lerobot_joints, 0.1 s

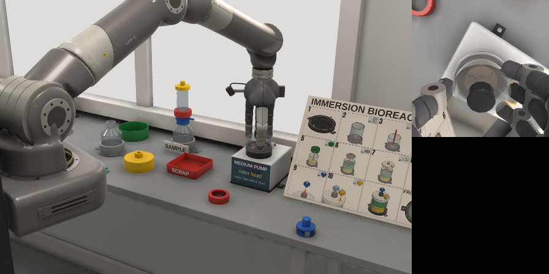R joints -14 60 -13 57 -8 75 -66, 778 95 149, 0 0 -100, 69 73 0, 67, tips 0 -45 177, 30 34 178, 0 45 178, -30 33 177. Torso joints 819. Camera -327 -911 725, 62 70 -36, 75 -66 1
{"j1.pos": -14.0, "j2.pos": 60.3, "j3.pos": -13.4, "j4.pos": 56.9, "j5.pos": -8.4, "j6.pos": 75.4, "j7.pos": -66.2, "grip.pos": 44, "thumb_x.pos": 0.0, "thumb_y.pos": -44.9, "thumb_z.pos": 177.4, "index_x.pos": 30.3, "index_y.pos": 34.4, "index_z.pos": 177.8, "middle_x.pos": 0.0, "middle_y.pos": 45.4, "middle_z.pos": 178.2, "ring_x.pos": -30.3, "ring_y.pos": 33.2, "ring_z.pos": 177.2, "t1.pos": 818.9}

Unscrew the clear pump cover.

{"j1.pos": -11.2, "j2.pos": 59.6, "j3.pos": -7.3, "j4.pos": 57.4, "j5.pos": -13.9, "j6.pos": 74.6, "j7.pos": -89.7, "grip.pos": 34, "thumb_x.pos": 0.0, "thumb_y.pos": -25.4, "thumb_z.pos": 174.5, "index_x.pos": 30.3, "index_y.pos": 23.5, "index_z.pos": 175.5, "middle_x.pos": 0.0, "middle_y.pos": 32.0, "middle_z.pos": 176.1, "ring_x.pos": -30.3, "ring_y.pos": 23.3, "ring_z.pos": 175.3, "t1.pos": 818.9}
